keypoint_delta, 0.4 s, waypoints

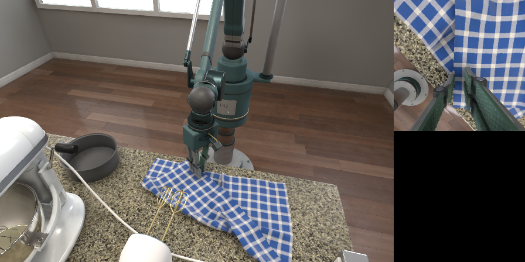R 11 698 630, -2 100 -2, -79 -3 -62, 23. Camera 723, 0 63 77, 100 0 0

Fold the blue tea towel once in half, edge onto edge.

R492501494503498502519503514
